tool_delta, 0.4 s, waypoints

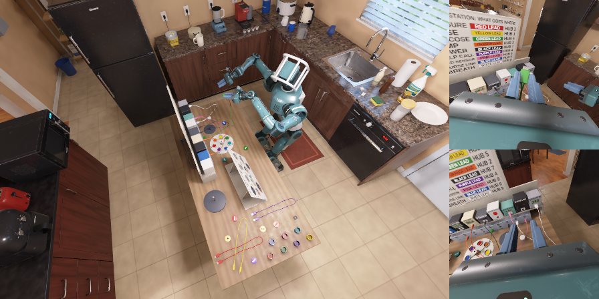R -137 1161 1427, -88 42 -24, -26 1 97, 27. L -71 1014 1118, -90 26 35, 36 -1 93, 17. Base. Camera 1508, -7 84 53, 100 8 0

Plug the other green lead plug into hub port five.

R500500500499498500500 L499501500500499500483
